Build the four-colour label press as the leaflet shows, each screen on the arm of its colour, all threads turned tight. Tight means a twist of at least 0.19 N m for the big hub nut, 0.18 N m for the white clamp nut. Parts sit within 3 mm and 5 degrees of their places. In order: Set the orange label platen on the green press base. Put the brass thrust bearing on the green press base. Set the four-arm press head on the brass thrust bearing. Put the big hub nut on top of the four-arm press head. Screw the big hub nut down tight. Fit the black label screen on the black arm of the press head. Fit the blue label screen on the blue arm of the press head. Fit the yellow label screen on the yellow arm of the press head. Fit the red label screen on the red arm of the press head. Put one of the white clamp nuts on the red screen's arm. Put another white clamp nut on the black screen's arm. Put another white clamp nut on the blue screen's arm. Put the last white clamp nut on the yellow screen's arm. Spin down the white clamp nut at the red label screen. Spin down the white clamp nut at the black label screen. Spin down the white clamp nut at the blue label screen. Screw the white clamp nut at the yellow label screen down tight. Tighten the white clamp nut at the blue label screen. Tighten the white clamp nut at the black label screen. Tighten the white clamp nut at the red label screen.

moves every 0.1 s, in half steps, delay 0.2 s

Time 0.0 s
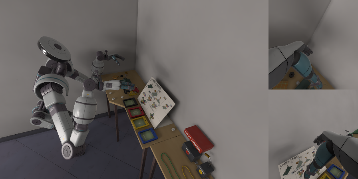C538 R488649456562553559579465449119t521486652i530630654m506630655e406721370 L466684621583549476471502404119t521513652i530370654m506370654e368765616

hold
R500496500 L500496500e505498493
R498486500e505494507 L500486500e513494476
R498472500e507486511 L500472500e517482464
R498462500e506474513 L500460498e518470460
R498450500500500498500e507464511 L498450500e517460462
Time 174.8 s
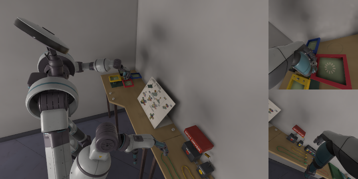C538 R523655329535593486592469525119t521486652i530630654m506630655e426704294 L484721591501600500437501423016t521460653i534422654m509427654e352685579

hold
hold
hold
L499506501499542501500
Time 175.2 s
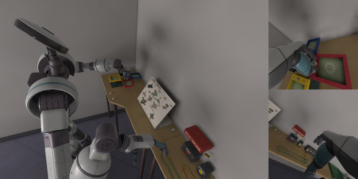C538 R524655329535593486592469525119t521486652i530630654m506630655e426704294 L484722591500600500437500423016t521460653i534422654m509427654e352685579

L499508501499584501500
L499506501497596500500e451414537
L497506500496588499500
L497506500496582499500t501489497i498512496
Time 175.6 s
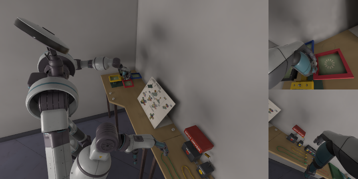C538 R523655329535593486592469525119t521486652i530630654m506630655e426704294 L484722591499600501410499457016t522460653i534422654m509426654e345674584

L499506499497578500500
L497506497497578500500
L497506497497562500500
L497506497497532500500t502488497m500504499
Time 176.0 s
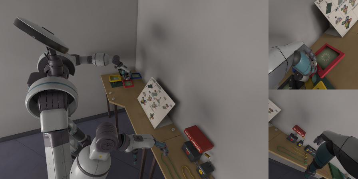C538 R524655329535593486592469525119t521486652i530630654m506630655e426704294 L484722591500600501402500518016t520460653i534422654m509426654e346667587

L497506497499510501500
Lt503487496
hold
hold
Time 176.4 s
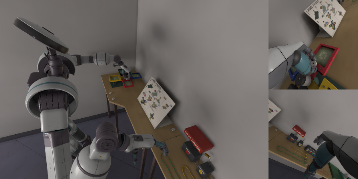C538 R524655329535593486592469525119t521486652i530630654m506630655e426704294 L484722591500600501403500526015t520460653i534423654m508426654e348668587

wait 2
Lt502494498i499506498m500502499
Lt500501500i500501500m500501500
Li500499500m500499500
hold
Lt500501500i500499500m500498500
Li500499500m500498500
Lt500503500i500497500m500496500
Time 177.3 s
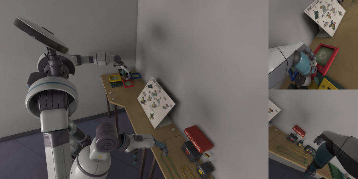C538 R524655329535593486592469525119t521486652i530630654m506630655e426704294 L484722591500600500403500526019t520462653i534420654m508424654e348668587

hold
Lm501496501
Li499500500
L500496497i500502500
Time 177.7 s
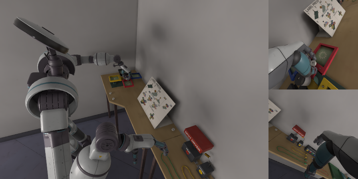C538 R524655329535593486592469525119t521486652i530630654m506630655e426704294 L484722591500600500403500526024t520464653i534418654m508422653e347668587

L500484497
L500466500m500498501
L500444500
L500448500
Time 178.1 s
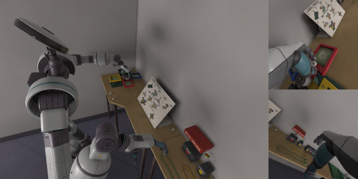C538 R524655329535593486592469525119t521486652i530630654m506630655e426704294 L484719591500600500403500526025t520464652i534419654m509419654e347666588

L500470500t501501500i499499500m500499500
Lt501502501
hold
hold
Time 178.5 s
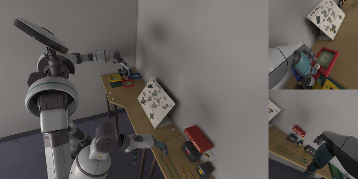C538 R524655329535593486592469525119t521486652i530630654m506630655e426704294 L483712591500600500403500526026t520465653i534419654m509418655e347664589

L500500500t501500500i500499500
hold
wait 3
Le504530490
Le507554480
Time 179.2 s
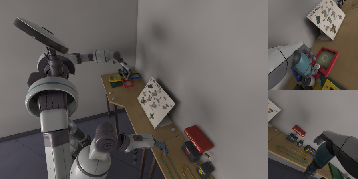C538 R524655329535593486592469525119t521486652i530630654m506630655e426704294 L484712591500600500403500526028t521466653i534418654m509418655e348664589

Le513566474
L501498501500500500500e515562471
Le519564469
Le522564466
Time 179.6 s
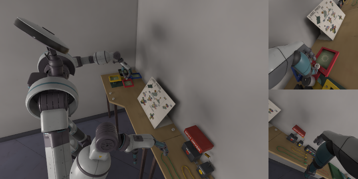C538 R524655329535593486592469525119t521486652i530630654m506630655e426704294 L484712591500600500404500526028t521466653i534418654m509418655e350676584

Le522562466
hold
hold
hold
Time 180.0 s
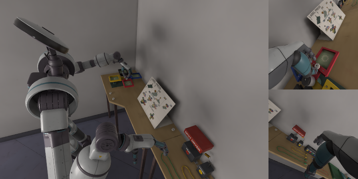C538 R524655329535593486592469525119t521486652i530630654m506630655e426704294 L484712591500600500404500526028t521466653i534418654m509418655e353687578

hold
hold
L506500505503484497500t500501500m500499500e495512493
L510500509507470493500t500504500i500496500m500496500
L499504499508462488500
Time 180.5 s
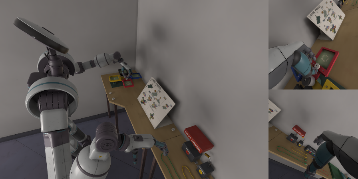C538 R524655329535593486592469525119t521486652i530630654m506630655e426704294 L484712591500600500403500526028t521466653i534418654m509418655e353687578

L484502485509462487500
L472504475508462485500
L470502473508462485500
L473504473506462487500
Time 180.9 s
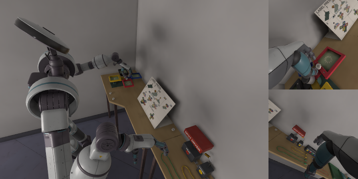C538 R524655329535593486592469525119t521486652i530630654m506630655e426704294 L483712591507600506400507500036t521470653i534414654m509414655e344692573

L474504475506462487500
L474506475505462486500e472560438
L472506475503462484500
L472506475502462486500
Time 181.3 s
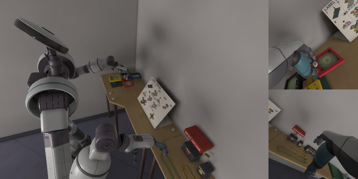C538 R524655329535593486592469525119t521486652i530630654m506630655e426704294 L478713586514598513405517473036t521470653i534414654m509414655e336702563

L472508475501462487500
L474506475501462487500
L474508475499462486500
L473508473498462487500
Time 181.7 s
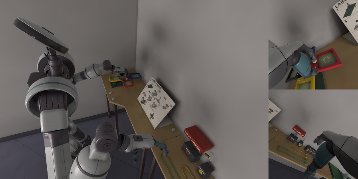C538 R523655329535593486592469525119t521486652i530630654m506630655e426704294 L472713581521596518418527449036t521470653i534414654m509414655e333715548

L473508473497462489500
L474508472495462490500
L476510473492462491500
L476510473492460491500
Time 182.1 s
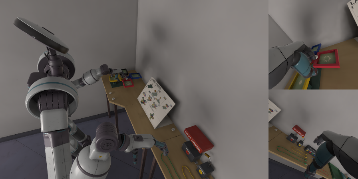C538 R524655329535593486592469525119t521486652i530630654m506630655e426704294 L467715576525594522438533429036t521470653i534414654m509414655e335726530

L477510474491460492500
L477510474490462494500e534532431
L477508474490462494500
L476510473490462496500
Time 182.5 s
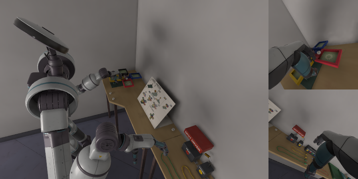C538 R524655329535593486592469525119t521486652i530630654m506630655e426704294 L461716571526594523463532413036t521470653i534414654m509414655e340734514

L477512474489462498500
L477512474487462497500e546520442
L479512476487462497500e537512471
L480512474486462498500e529504494
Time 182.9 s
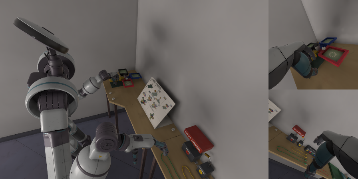C538 R524655329535593486592469525119t521486652i530630654m506630655e426704294 L456718566524594522490525404036t521470653i534414654m509414655e348739500

L480512477487462499500e536504487
L477514477487462499500e543508466
L479518476486462501500e548510455
L480514474487462499500e550508456
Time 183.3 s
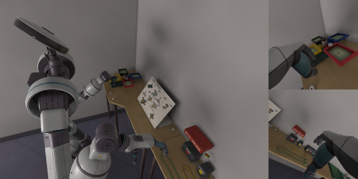C538 R523655329535593486592469525119t521486652i530630654m506630655e426704294 L451720561522596520517516403036t521470653i534414654m509414655e354741496

L482514476487462499500e550506453
L482520476489460501500e557506433
L483518477489460501500e570502407
L482520476489462501500e574496392
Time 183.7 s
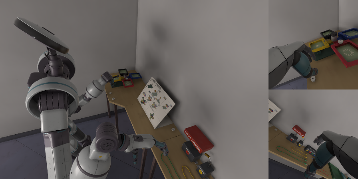C538 R524655329535593486592469525119t521486652i530630654m506630655e426704294 L446724556518597517544507410036t521470653i534414654m509414655e364742485

L482522476490462499500e572490395
L485522478491462498500e565486408
L488522481494464498500e557484424
L494516489496476499500e536488454
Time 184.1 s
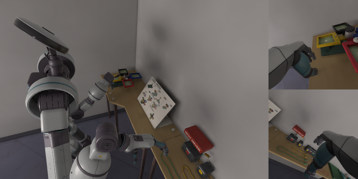C538 R524655329535593486592469525119t521486652i530630654m506630655e426704294 L441727552516598515567500426036t521470653i534414654m509414655e378741464

L500508494e516494482
hold
hold
hold
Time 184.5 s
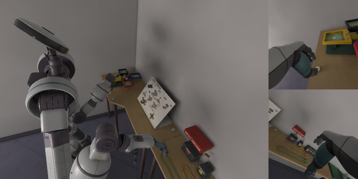C538 R524655329535593486592469525119t521486652i530630654m506630655e426704294 L440730550515598514577497436036t521470653i534414654m509414655e382739458

hold
L506526502489500512500e532492488
L510552506480500522500e558486480
L513566506477500523500e551486484
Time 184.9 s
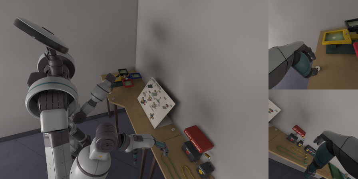C538 R523655329535593486592469525119t521486652i530630654m506630655e426704294 L440732550512598512577498436036t521470653i534414654m509414655e384739457

L509560505484500518500e525494496
L503546503492500509500e500500503
L499534499e485506505
L499516499
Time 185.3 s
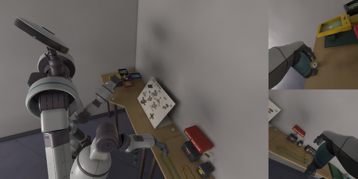C538 R524655329535593486592469525119t521486652i530630654m506630655e426704294 L441744551500600500577500436036t521470653i534414654m509414655e391737456

hold
hold
hold
hold
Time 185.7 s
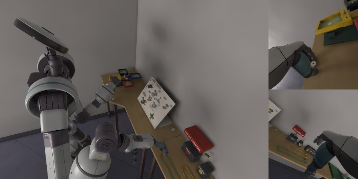C538 R524655329535593486592469525119t521486652i530630654m506630655e426704294 L441746550500600500577500436036t521470653i534414654m509414655e389737456

Lt500501500
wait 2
Lt500499500i500501500m500502500
Lt500495500i500504500m500506500
Lt500491500i500508500m500509500
Lt500489500i500510500m500505500
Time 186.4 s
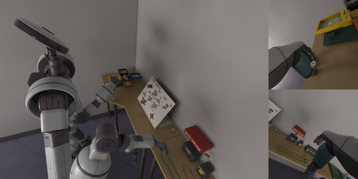C538 R524655329535593486592469525119t521486652i530630654m506630655e426704294 L441746551500600500577499436035t521470653i534414654m509415655e389737456

L499504501t500496500i500504500m500505500
Lt500496500i500504500
L499504501t501491497i499504499m500505498
Lt502480494i499509497m500508496
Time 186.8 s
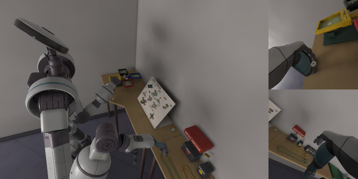C538 R524655329535593486592469525119t521486652i530630654m506630655e426704294 L441746550501600500577499436021t521464654i534422655m509423655e389737456

Lt503476492i498510496m500509495
L499496501t502479493m500508496
L499490501i498510497m499509497
L501480501t502483495i499510497m499508497e517494493
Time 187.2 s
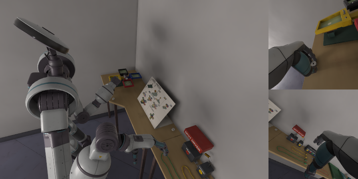C538 R524655329535593486592469525119t521486652i530630654m506630655e426704294 L441746550500600499577499436017t521461653i534423654m509425653e389737456

L500474500t502486496i499508498m500506498e526490489
L501470499i498509497e528490487
L501470499t502487497m500504499e524492492
L501478501e517494496
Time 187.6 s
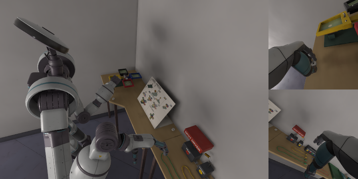C538 R524655329535593486592469525119t521486652i530630654m506630655e426704294 L441742551500600500577500437016t521460652i534423655m508426653e393736454

hold
Lt502488497i499508498m500503499
Lt502489497
hold
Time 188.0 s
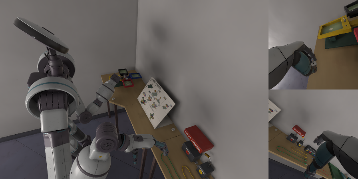C538 R524655329535593486592469525119t521486652i530630654m506630655e426704294 L441738551500600500577500436016t521461653i534423654m508426654e396735454

Lt501490498i498507498m501502499
Lt501491498
L500500500
L500496500500502500500t501492498m500502499
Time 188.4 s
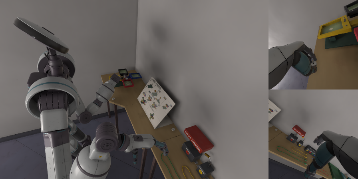C538 R524655329535593486592469525119t521486652i530630654m506630655e426704294 L441738551500600500577500436016t521461653i534422655m509425654e396735454

L501472501503506497500t501493498i499506498
L503446505508512494500e495506517
L508420518515518489500e485512541
L512410532520522486500t502491497i498506498e478516566
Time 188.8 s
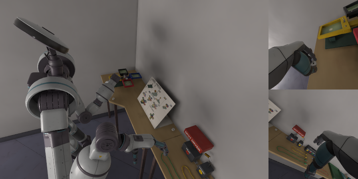C538 R524655329535593486592469525119t521486652i530630654m506630655e426704294 L441735551501600501575500434017t521461653i534423654m509425654e395736455

L520410550523522483500t502488497i498508498m500503499e476518596
L528422565523524483500t502486496i498509497m500504498e467518621
L534432579520524486500t503484496i498511497m500506498e467510637
L538442587521524489500e481498620
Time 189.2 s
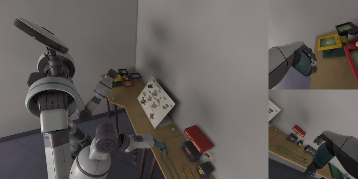C538 R524655329535593486592469525119t521486652i530630654m506630655e426704294 L445715561513598517563505423016t521460653i534422655m509425654e390739474

L542456594517522493500e501492595
L545468597513522498500t502485496m500505498e504488597
L548472599506524502500t502487496i498509497m500504498e510480606
L547482603502524507500t502488497m500503499e517474598
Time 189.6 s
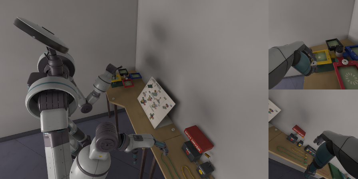C538 R523655329535593486592469525119t521486652i530630654m506630655e426704294 L453706577520595525552511415016t522460653i534422655m509426654e388738496

L549492608495524512500t501489497i498508498e529468590
L550500609491524516500m500502499e536462589
L552512607487524518500t501490497i498509497e550458574
L550522606483522519500e553456566
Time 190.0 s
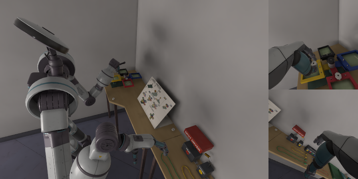C538 R523655329535593486592469525119t521486652i530630654m506630655e426704294 L463702601516597519533513407016t521460653i534422655m509426654e394731516

L548538599481524518500
L542550591481524518500t502489497m500503499
L528560565485520514500t503487496i498509497m500504499
L516556539491514508500t503486496
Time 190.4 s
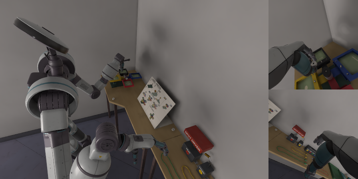C538 R524655329535593486592469525119t521486652i530630654m506630655e426704294 L472709621504600504516504401016t521461653i534423654m509426654e402722530

L506540514495508503500t503486496i498510497
L503516503500504500500
hold
Lt502491498i499508498m500502499
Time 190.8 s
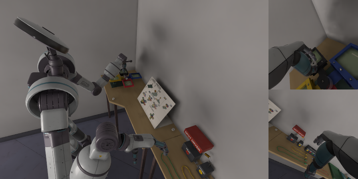C538 R524655329535593486592469525119t521486652i530630654m506630655e426704294 L474717626499600499509499400016t521460653i534422654m508426654e402721533

hold
hold
L499508501
L496514502
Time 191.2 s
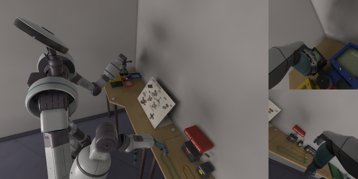C538 R524655329535593486592469525119t521486652i530630654m506630655e426704294 L474717625500600500509500400016t521461653i534423655m508426654e402721533

L496518502
L497514500t502491498m501501500
L500508500
L500504500t502492498
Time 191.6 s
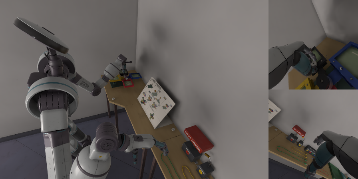C538 R524655329535593486592469525119t521486652i530630654m506630655e426704294 L474719626500600500509500400016t521461653i534423655m508426654e401722532

hold
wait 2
L500504500t502493498i498507498
L500508500
L500510500
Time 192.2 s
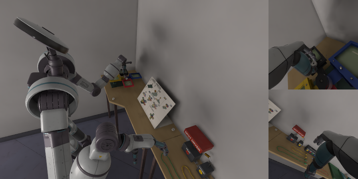C538 R524655329535593486592469525119t521486652i530630654m506630655e426704294 L474720626500600500509500400017t521461653i534423655m509425655e401722531

L500508500
Lt502489497i498508497
L500508500t502487497i498509497m500503499
Lt502486496i498510497
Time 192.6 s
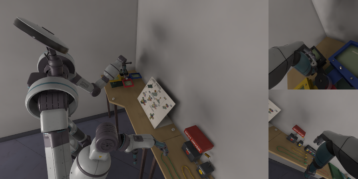C538 R524655329535593486592469525119t521486652i530630654m506630655e426704294 L474721626500600500509500400017t522461653i534423655m509426654e401723531

Lt502484496i498511497m500504499
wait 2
Lt502486496i498510497
Lt502487496
L500506500497506500500t502488497i499509497m500502499
L500508500497542500500
L500508500497582500500t502489497e420510530
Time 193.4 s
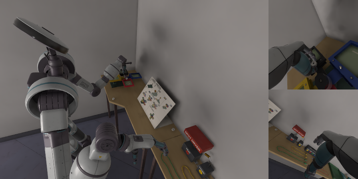C538 R524655329535593486592469525119t521486652i530630654m506630655e426704294 L474721626500600500508500400016t521461653i534423655m509426654e400723531

L497508500499604499500t502489497i498510497e401504545
L497508500497608497500t503488497m500504499
L500508500497608497500t502487497i497512497
L501508499497602497500
